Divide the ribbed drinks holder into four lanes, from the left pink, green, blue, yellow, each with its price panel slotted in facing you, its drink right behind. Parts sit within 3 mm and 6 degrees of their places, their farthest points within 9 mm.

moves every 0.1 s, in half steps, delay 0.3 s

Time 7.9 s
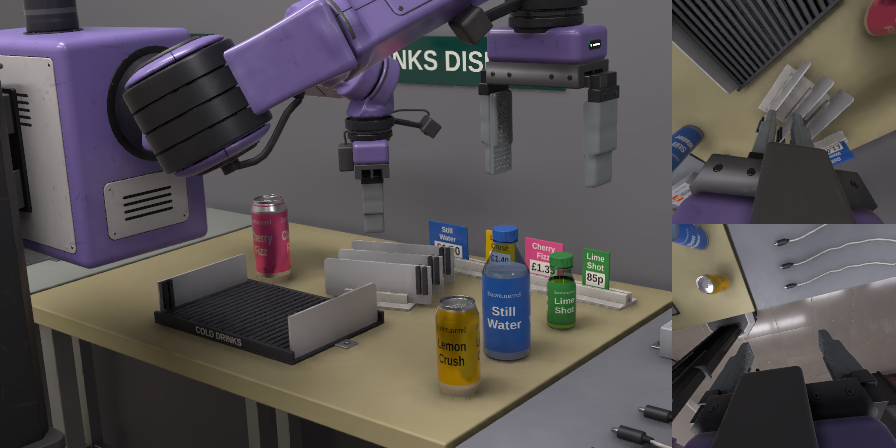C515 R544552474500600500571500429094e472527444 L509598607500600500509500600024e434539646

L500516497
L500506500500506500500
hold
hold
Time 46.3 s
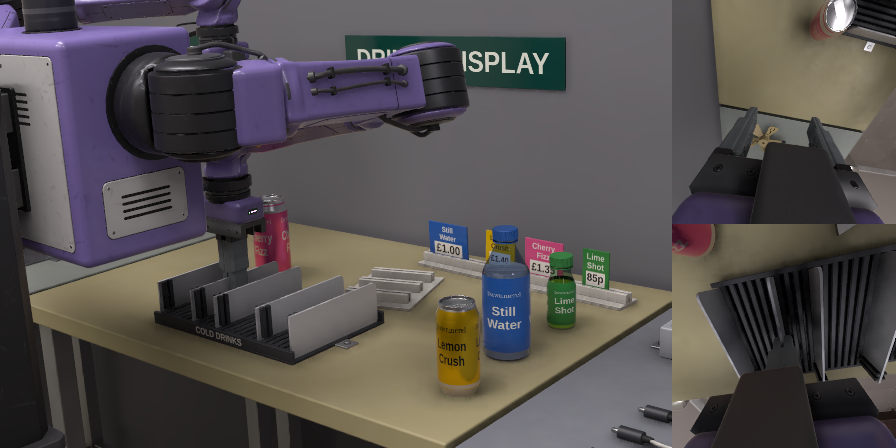C515 R458614599500600500574500433002e525539553 L450567676500600501434501425073e366516671

R501504499500500500522
R501502499
hold
hold
R499496499
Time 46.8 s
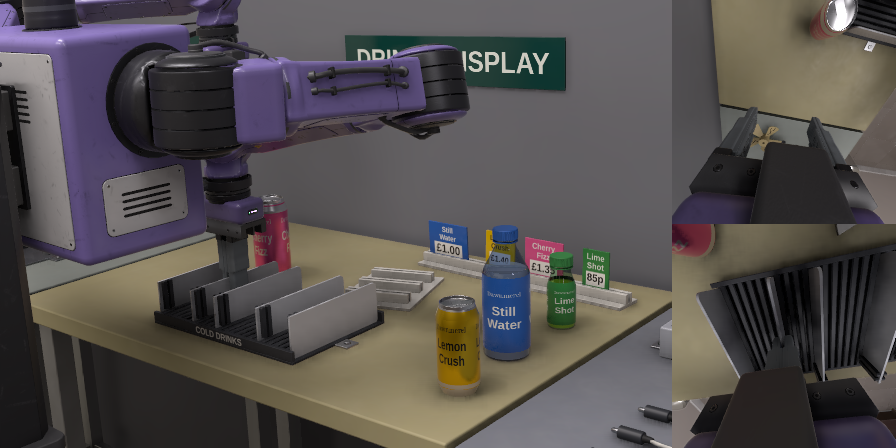C515 R458614599500600500574500433019e525540553 L450567677500600501434501425073e366515672

R499486501
R501470501
R510446501500496500500e507466490 Le501500499
R526428502500492500500e510460477
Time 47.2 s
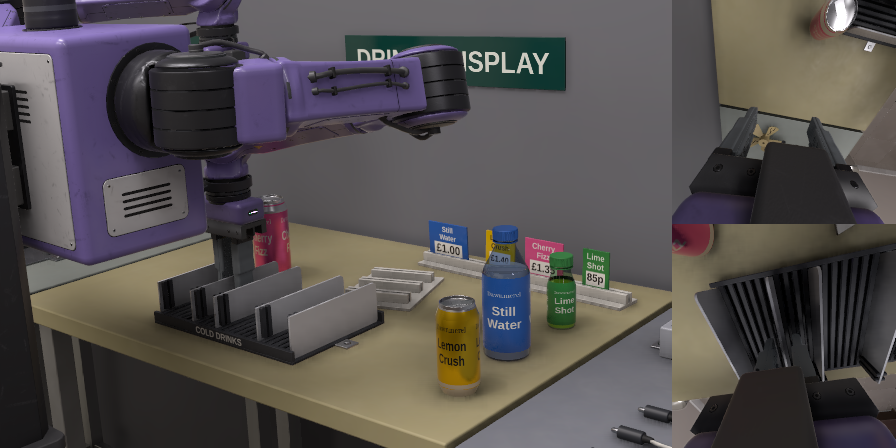C515 R458614599500600500574500433024e525540552 L450567677500600501434501425073e366515672

R561434507500482500500e524472452
R595454511499472499500e533490430 Le500506503
R618472512497464500500e534504420
R621486512497460500500e527516425 Le501508501
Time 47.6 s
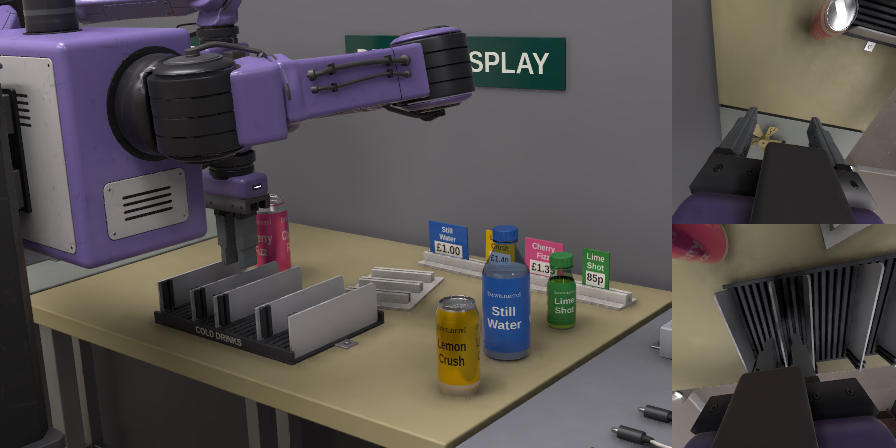C515 R461604600500600501576500436024e526534550 L450567677500600501434501425073e366515671

R614486514500458500500e521516435
R607488513501458499500e514518448
R601492510501458499500
R598494511499456499500
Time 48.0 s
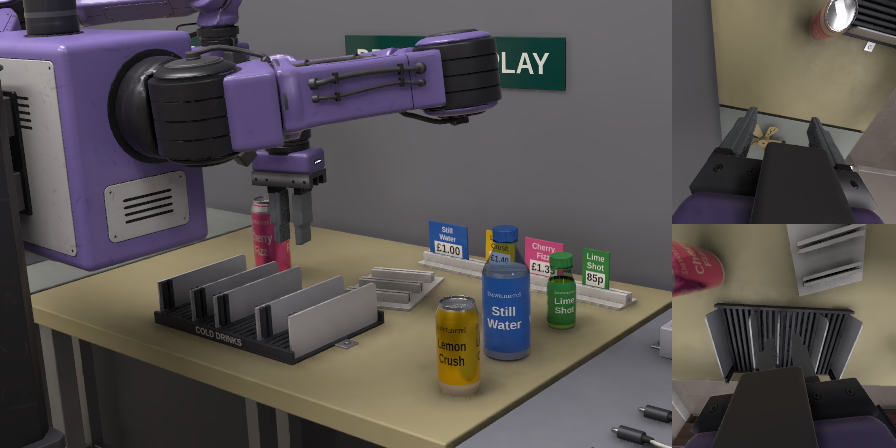C515 R482598602499600500589500455024e532534537 L450567677500600501434501425073e366517672

R598496511499456499500
R597496512500456500500e503518476
R595496511501458499500
R594498509501458499500
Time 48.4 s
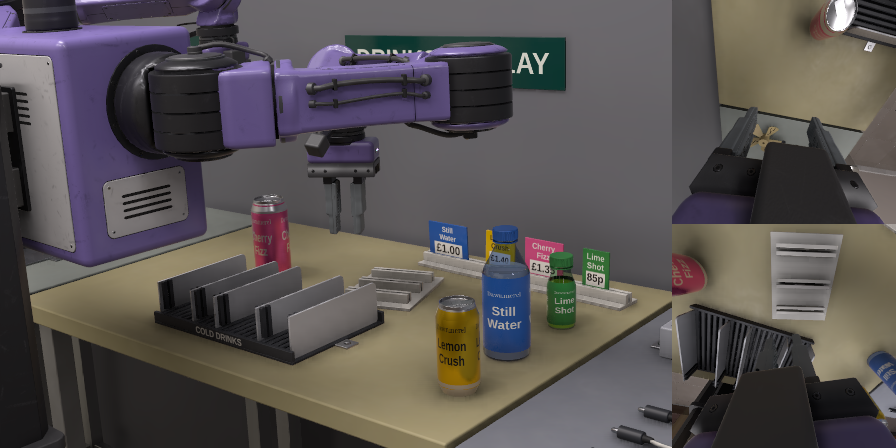C515 R501597604500600500598500482024e534537528 L450567677500600501434501425073e366516672

R593498511501456499500
R593498511500456500500e500514497
R595498511501456499500e499516504
R598500511501458499500e499514507
